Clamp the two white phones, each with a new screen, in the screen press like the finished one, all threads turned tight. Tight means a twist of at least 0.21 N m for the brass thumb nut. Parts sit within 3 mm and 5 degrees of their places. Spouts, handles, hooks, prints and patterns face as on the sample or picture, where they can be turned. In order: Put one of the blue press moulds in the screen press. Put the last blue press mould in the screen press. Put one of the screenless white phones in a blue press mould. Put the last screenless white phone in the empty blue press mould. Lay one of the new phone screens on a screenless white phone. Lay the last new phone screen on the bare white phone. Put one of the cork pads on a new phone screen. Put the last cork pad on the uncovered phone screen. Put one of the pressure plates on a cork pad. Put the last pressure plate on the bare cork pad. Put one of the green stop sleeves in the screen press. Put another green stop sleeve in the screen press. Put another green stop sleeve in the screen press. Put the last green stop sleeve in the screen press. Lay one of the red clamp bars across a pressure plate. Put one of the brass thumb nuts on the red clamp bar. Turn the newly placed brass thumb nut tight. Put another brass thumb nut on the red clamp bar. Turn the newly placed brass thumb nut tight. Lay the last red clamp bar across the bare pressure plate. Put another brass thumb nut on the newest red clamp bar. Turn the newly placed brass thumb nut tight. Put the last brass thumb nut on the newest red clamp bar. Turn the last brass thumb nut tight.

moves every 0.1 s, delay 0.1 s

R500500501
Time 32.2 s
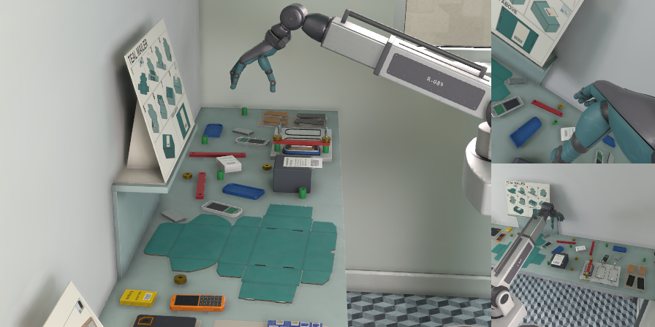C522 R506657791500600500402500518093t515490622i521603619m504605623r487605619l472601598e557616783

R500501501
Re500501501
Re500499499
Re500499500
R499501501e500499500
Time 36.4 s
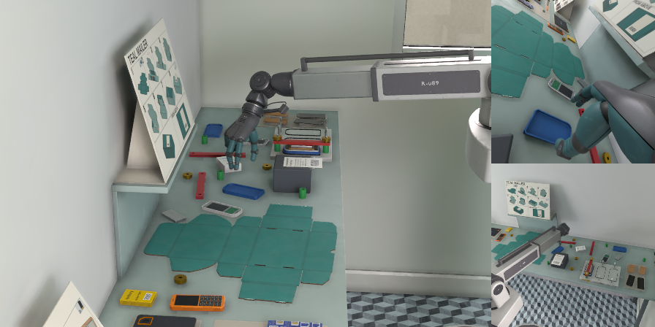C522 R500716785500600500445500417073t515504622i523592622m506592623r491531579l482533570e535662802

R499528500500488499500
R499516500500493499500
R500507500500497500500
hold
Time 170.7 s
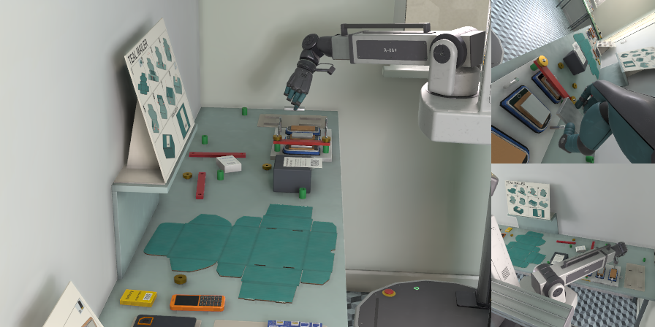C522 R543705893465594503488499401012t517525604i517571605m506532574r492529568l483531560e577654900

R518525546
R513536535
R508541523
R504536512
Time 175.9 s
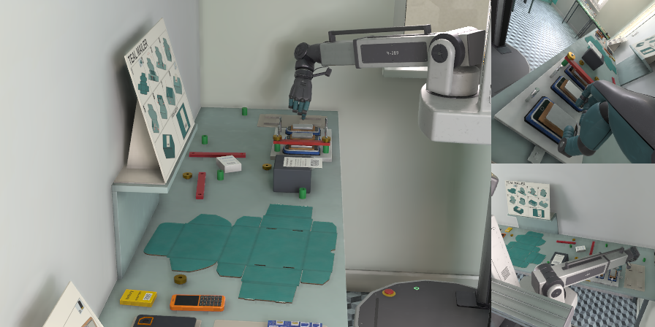C522 R551720911491600502491502400021t517520605i517577605m506536587r491532579l482532570e571664919

Rt550546489i504548498m497577533r493551539l490523528
Rt537560474i507548487m499601507r492589526l479560528
Rt507561467i508532485r493597496l479578507
Rt490543474i507515490r497565478l485562490
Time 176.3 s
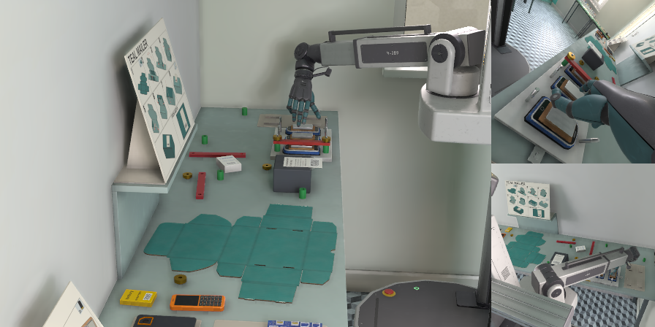C522 R551720911491600502491502400039t572570593i521628603m504621618r484594618l468568602e571664919

Rt490521486i504505495r500524484l493532483
Rt494503501i502497502m500493505r501501499l500510492
Rt494491512i502488511m500455520r502472518l501496503
Rt486484518i503482515m501406502r505424515l508461517
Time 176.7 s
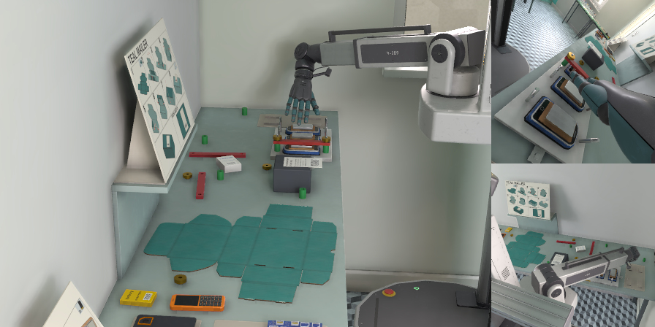C522 R551720911491600502491502400018t560599579i527633599m504631613r483631603l459615587e571664919

Rt476481516i503481514m501402473r507403485l517426502
Rt477487508m500430451r507419460l520423476
Rt485493503i500493504r504460459l523453465
Rt494496501i499494503r502487473l513486474
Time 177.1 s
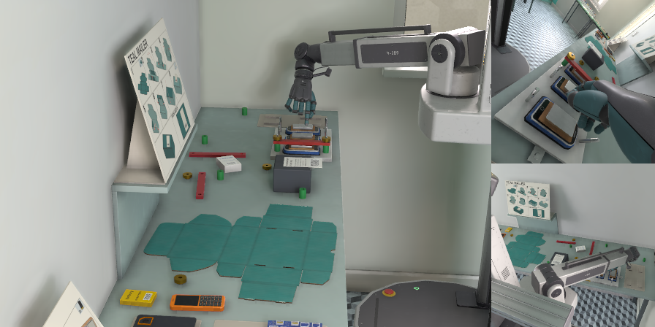C522 R551720911491600502491502400000t535581594i530615613m505530580r491530582l480533578e571664919

Rm500499494l501496489
R499501501t500498501
R499501507499500498500t500498500r500499497l501499497
R498502514499500497500m500500499r500500498
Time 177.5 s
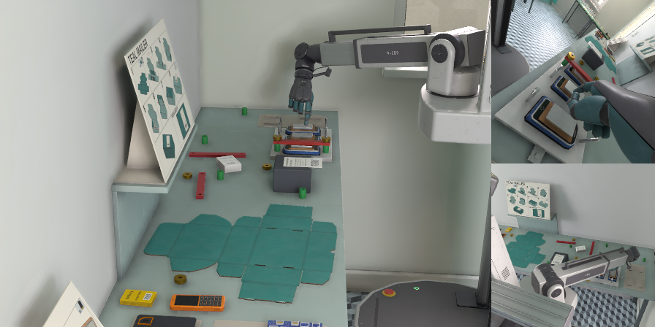C522 R551720911491600502491501400000t533579595i529610615m505529575r492526570l480529567e571665920

R497503522499500496500r500500498l501500498
R496503528499500495500
R496504531499500495500l501500499
R497505528499499496500
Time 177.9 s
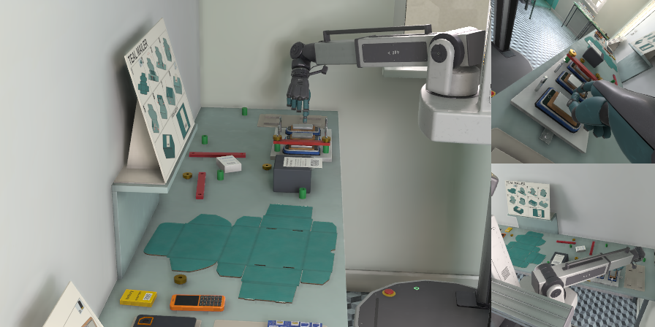C522 R550721921497600500491500400000t533578594i529610615m505529574r492526568l481529565e567666928

R498508519500499497500
R499511511
R499510504
R499507501
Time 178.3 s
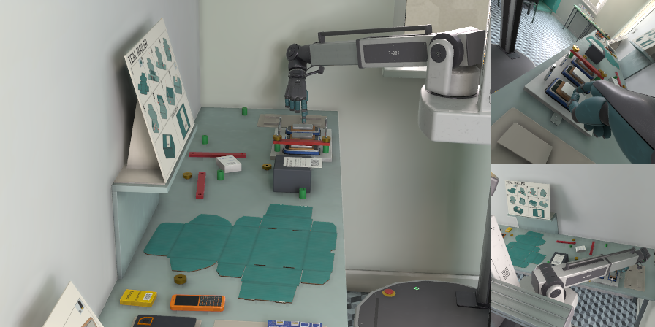C522 R550725928500600500491500400000t533578594i529610615m505529574r492526568l481529564e564670937

R499503499
R500501498i500499501
R500501497
R500499497
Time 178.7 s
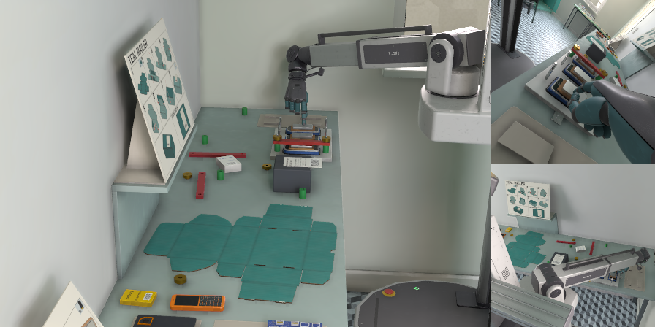C522 R550726927500600500491500400000t533578594i529610616m505529574r492526568l481529564e564671937

R499491498
R500483495
R503479483
R505481472i500501499
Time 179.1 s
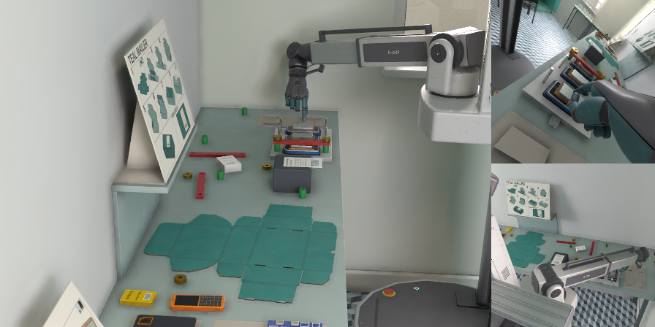C522 R550721926500600500491500400000t533578594i529609616m505529574r492526568l481529564e564668936

R505488471
R504495478
R502499489
hold
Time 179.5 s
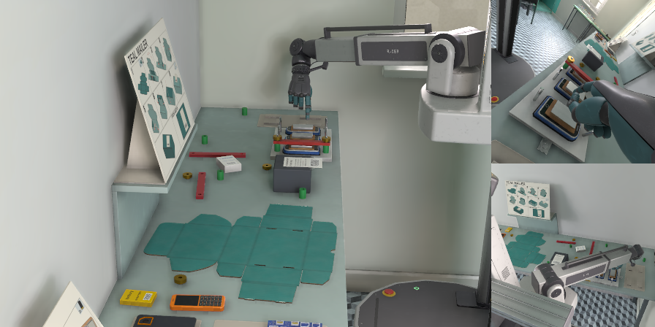C522 R552717915500600501492501400000t533578594i529610615m505529574r492526568l481529564e567662925

R499500500
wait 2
Rt499492509i499499501m500501507
Rt496472522i497496503m500510525r500501502
Rt490440529i496497502m500540545r500502505l501501502
Rt488432521i496495502m501562542r499504508
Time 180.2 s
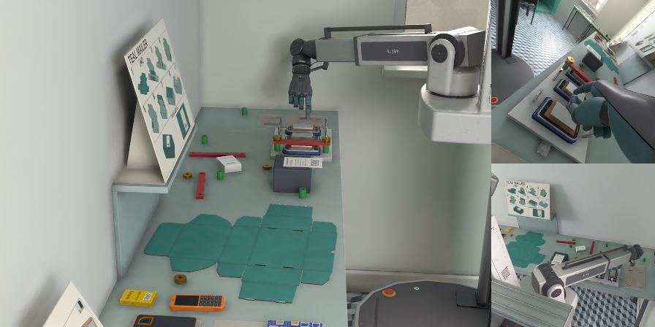C522 R552717915500600500491500400000t531563609i527609617m505533589r492527569l481529564e567662925

Rt488439508i498496502m501559525l501503505
Rt490464499m501536507
Rt493480497m500520499r500502503l500503504
Rm500511499l501501502
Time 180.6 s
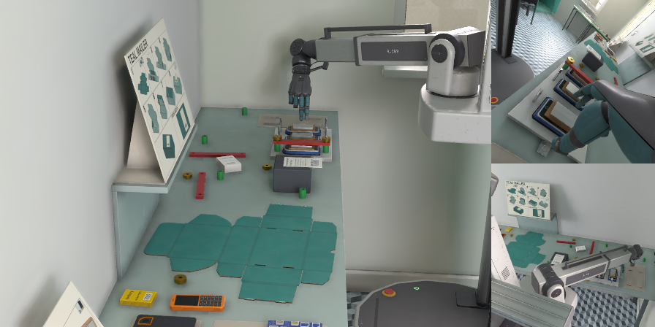C522 R552717915500600500492500400089t517496624i524604619m506596624r491530577l482531569e567662925

Rt499496499l501501501
Rt519511502i500507497m500507499r500501502
Rt549540496i501520489m500517495r498509518l499502507
Rt559570478i502528482m499527490r493551539l490522528
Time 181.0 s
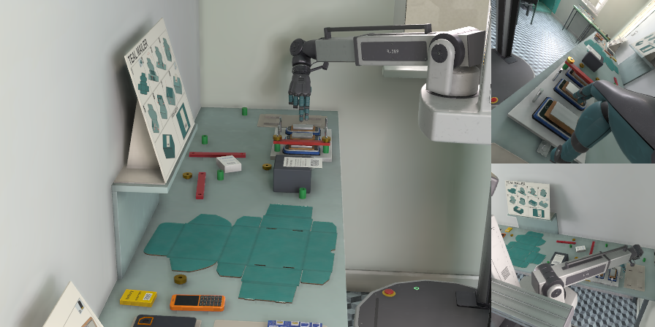C522 R552717915500600500491500400093t519492623i524605619m506605623r491532579l482532570e567662925

Rt537587459i503530476m499532483r492589527l480559529
Rt496581455m498525484r493597496l479577509
Rt479552469i501510489m499514489l485566486
Rt481523487m499506494l493533483
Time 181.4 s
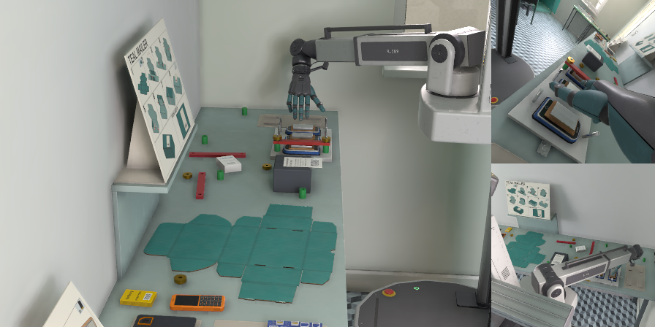C522 R552717915500600500491500400043t578580588i527638595m505639608r483611614l464582603e567662925

Rt491504501i500497503m500493506r500505496l500508493
Rt494493510i502492509m500455521r501479516l501495505
Rt489485516i502480518m501405504r505426520l507465517
Rt480480516i502475519m501400474r508400490l516429503
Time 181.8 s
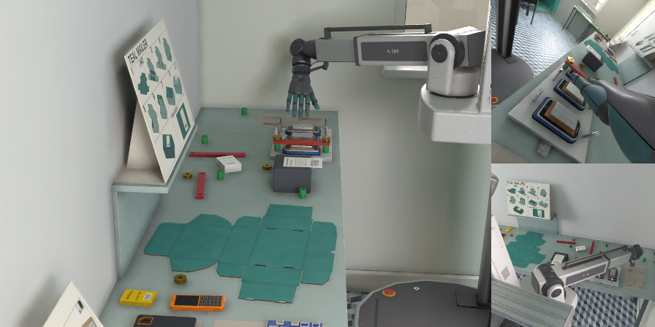C522 R552717915500600500492500400019t557601578i527637596m504632612r483634600l460614588e567662925

Rt480484510m500429451r508414460l520423476
Rt485491504i500487507r505454451l510447467
Rt494496500
Rt499497501m500498494l506497491
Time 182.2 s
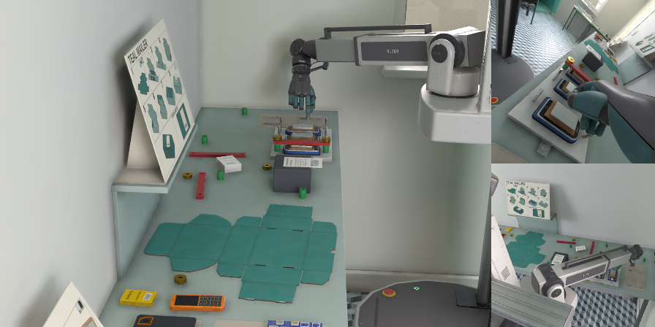C522 R552717915500600500491500400000t535582594i529613614m505530580r491530580l476532578e567662925

R499501502t500497501r500499498l502499493
R497503507r500499499l502499494
R496507514t500499500m500500499l501500496
R494511521500501500500t499500500
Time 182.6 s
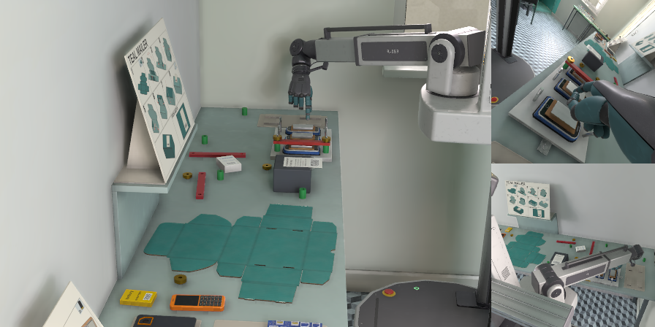C522 R552717916500600500492500400000t534579595i529610615m505529575r492526569l480529566e567663926

R494513525l501500499
R495515520t499500500
R496515511
R498511504
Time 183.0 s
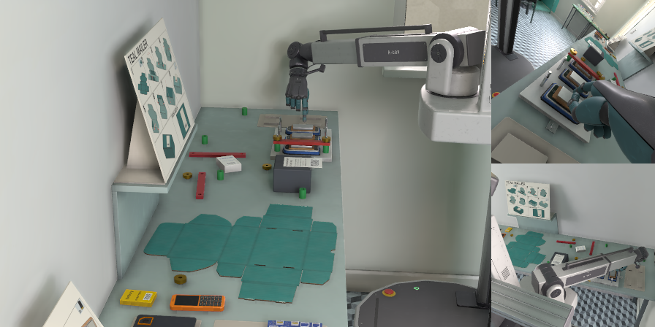C522 R550723925500600500491500400000t533578595i529610615m505529574r492526568l481529564e564669935

R499507502
hold
R500501502
R500501503
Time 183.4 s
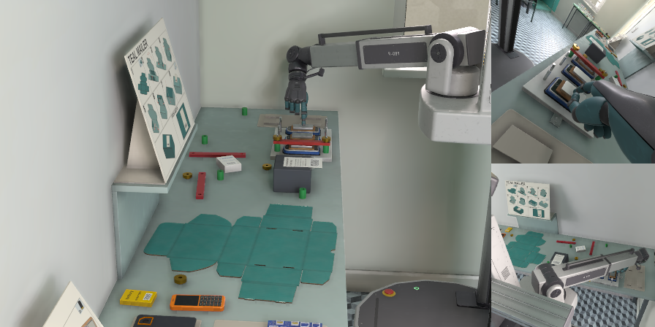C522 R549726926500600500491500400000t533578595i529611615m505529574r492526568l481528564e564671936

R500499503
R500490501
R500482496
R503479482
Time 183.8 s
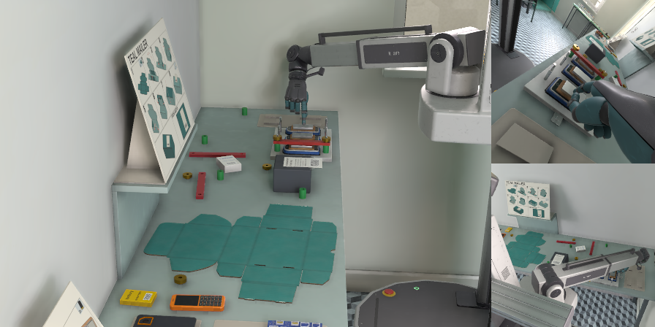C522 R550723927500600500491500400000t533578595i529610615m505529574r492526568l481528564e564667936

R505482471
R505489470
R503495478
R501498488
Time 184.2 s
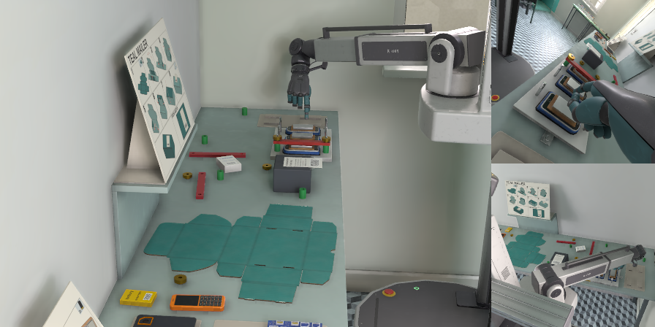C522 R552717917500600501491501400000t533578595i529610615m505529574r492526568l481528564e567663925

hold
hold
hold
Rt500497503m500500502
Rt499481516i498498502m500505513r500501501l501500500
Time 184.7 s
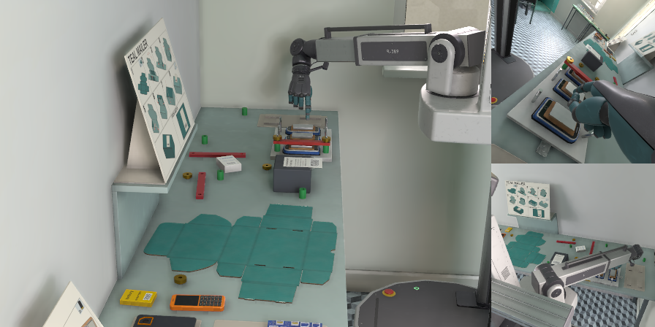C522 R552717915500600500491500400000t533578595i529610615m505529574r492526568l481528564e567662925

Rt493456527i496495503m500526539r500501502l501501502
Rt489426525i495496502m500556546r500503506l501502504
Rt486437515i497495502m501562535
Rt489458503i498497501m501552513r499504507l501501502
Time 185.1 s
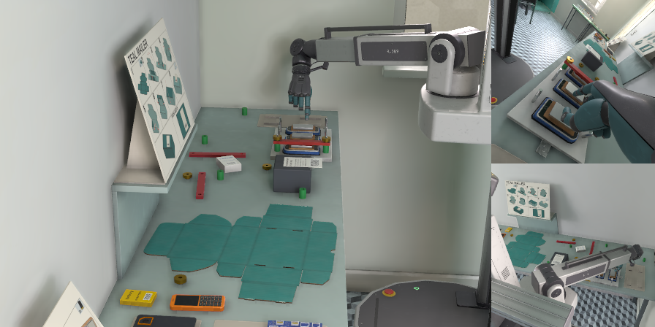C522 R552717915500600500491500400043t525526624i525606618m505563618r492528572l481530567e567662925

Rt492475497m501528501l501501502
Rm500514499
Rt498492498i500499501l501502503
Rt506501501i500502499m500504500l501501501
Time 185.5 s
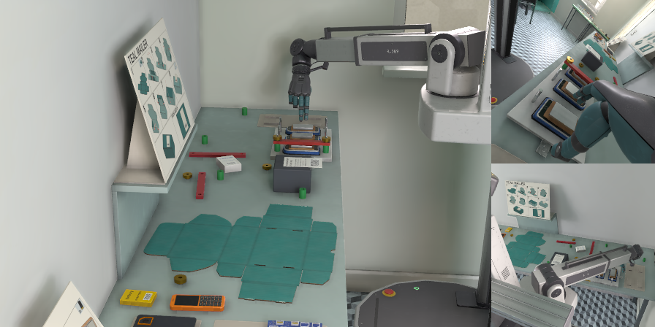C522 R552717915500600500491500400093t516493623i524604619m506602623r491531577l481531569e567662925

Rt535525501i501513494m500510498r500502506l500502504
Rt557555488i502526484m500526490r496526533l496510517
Rt552580468i503532476m499531485r491576537l486541532
Rt515588453i502523481m498530482r492599513l482572520
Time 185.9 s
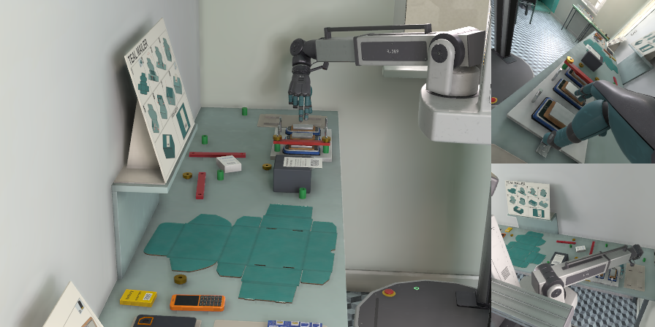C522 R552717915500600500491500400089t548511624i525616613m506615621r491535588l480533575e567662925

Rt488565462m498521484r496581489l482576496
Rt478535480m499509492r500541480l489545487
Rt487510496m500501499
Rt494497506i501495505m500475517r500497502l500503498
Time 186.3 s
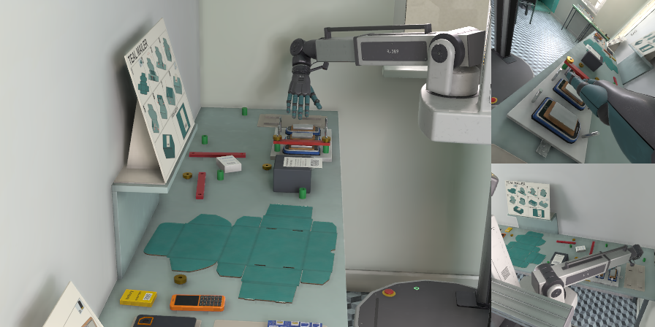C522 R552717915500600500491500400027t562600576i527638595m504646601r483635600l462613589e567662925

Rt491490513i502485513m500423518r502453520l501485510
Rt483483516i503480516m501398490r506407502l509444511
Rt478483512i502478515m501412461r508404472l517421488
Rt482488506m501453457r506435455l517433467
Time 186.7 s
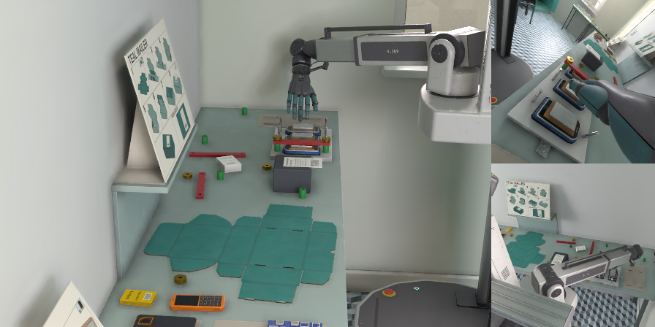C522 R552717915500600500491500400000t548589591i529623608m505558614r488569617l467580603e567662925

Rt489493502i500491505l512467466
Rt497498500m500496491r501494485l506492484
Rt499498500m500498493r500499497l502499496
R499502504t500498500r500499497l501499497
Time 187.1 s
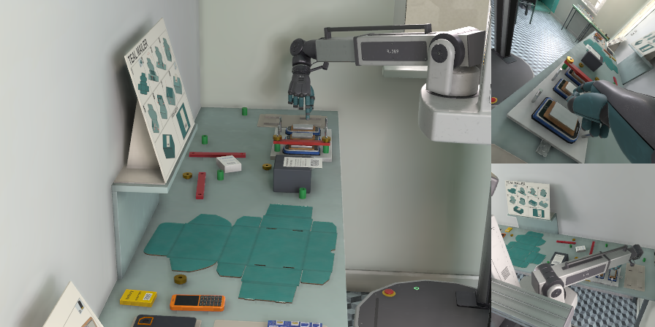C522 R552717915500600500491500400000t533580594i529611615m505530580r492527574l481530569e567662925

R497505510r500499497
R495509519
R494512525500499501500r500499497l501500498
R494515523l501500498
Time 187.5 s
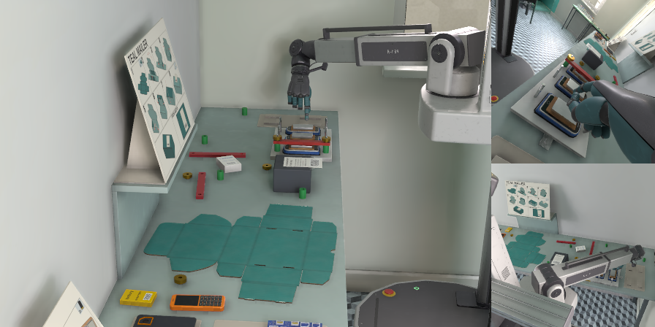C522 R551719920500600500491500400000t533578594i529610615m505529574r492526571l481529566e565665931

R495516516r500500498
R497513508500500500500
R499509503
R500505501r500500499
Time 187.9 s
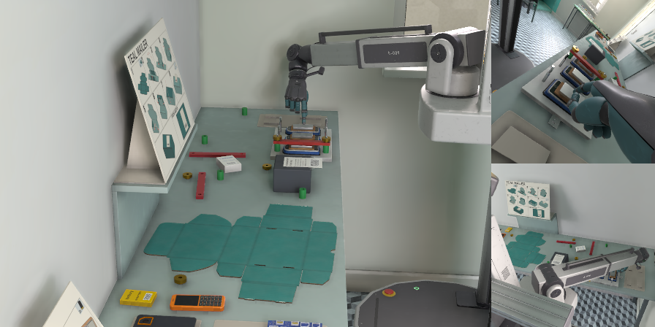C522 R549725926499600500492500400000t533578594i529610615m505529574r492526569l481528564e564670936

R500502502
R500501504
R500501504i499499501
R500497503
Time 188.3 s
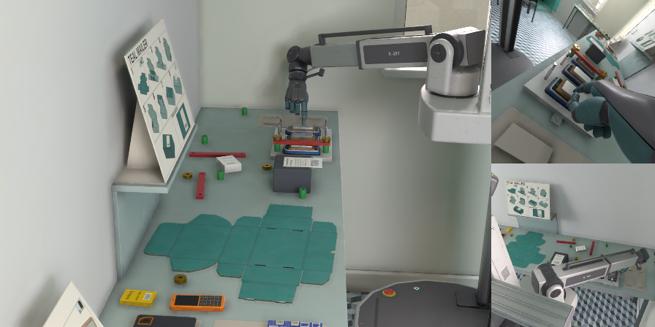C522 R550726927499600499492499400000t533578594i529612615m505529574r492526569l481528564e564671937

R499491501
R500484496
R502480488
R503482480
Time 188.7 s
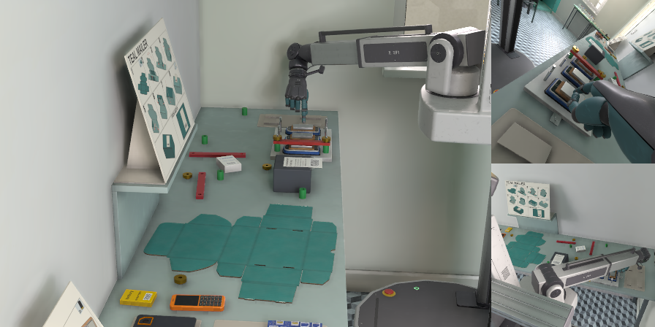C522 R550722927499600500492500400000t533578594i528610616m505529574r492526569l481528564e564668937

R504489473
R504495474
R503498481
R502499489
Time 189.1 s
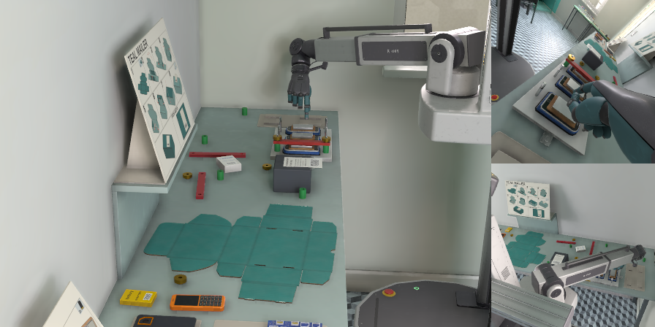C522 R552717917499600500492500400000t533578594i528610616m505529574r492526569l481528564e567663926

hold
hold
hold
hold
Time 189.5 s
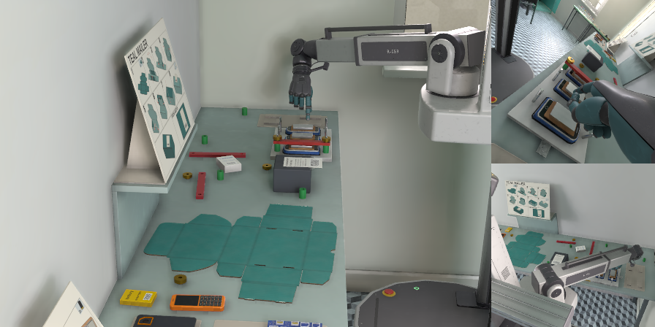C522 R552717915499600500492500400000t533578594i528610616m505529574r492526569l481528564e567663925

Rt499492509i500499500m500501506
Rt496472522i498497502m500511525r499501501l501501501
R499500500t490440529i496495502m500540545r500501502l501501502
Rt488432522i496494503m501562543r499503505l501502504
Rt488439508i497496502m501558525
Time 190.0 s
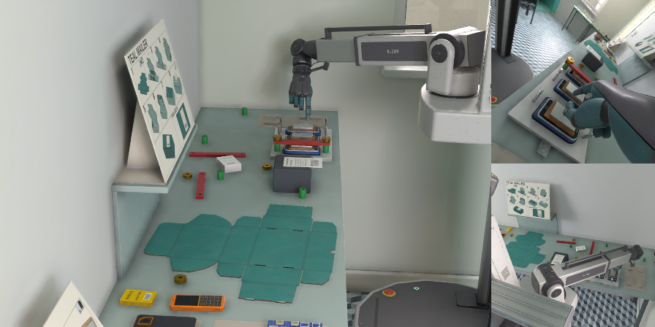C522 R552717915499600500492500400005t530554615i527608617m505539599r492526570l481529565e567663925

Rt490464499r500502503l500503505
Rt493480497m501521499r500501502
Rm500512498r500501502l501501502
R500501500l501501501
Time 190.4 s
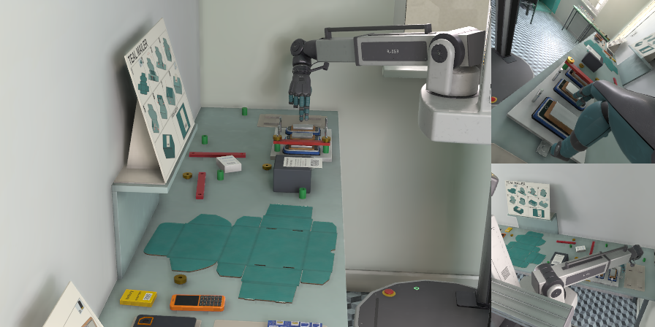C522 R552717915499600500492500400092t516494623i524604619m506598624r492529575l481531570e567663925

R503506500r500501501
R505511500500500499500r500501501
R505515500r500501501
R503516500r499501501
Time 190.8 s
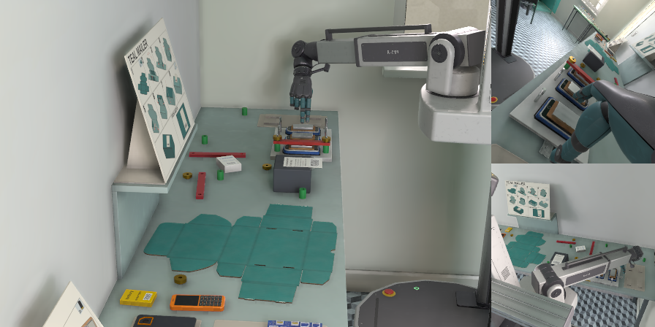C522 R554720915500600500492500400093t515489622i524604619m506605623r492530577l481532571e569666925

R501513500l501500500
R500508500
R499504501
R499501502
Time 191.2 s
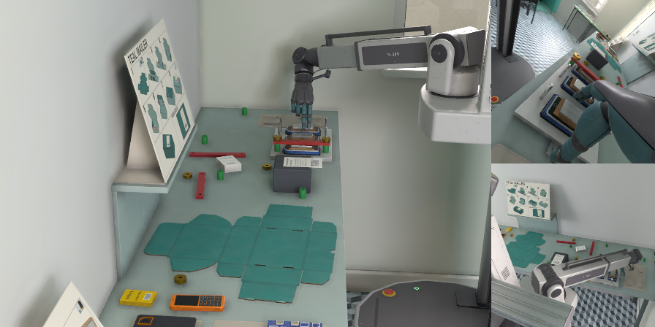C522 R554724915500600500492500400093t515489622i524604619m506605623r491531578l481532571e569669925

R499500503
hold
R500500502
R500500502
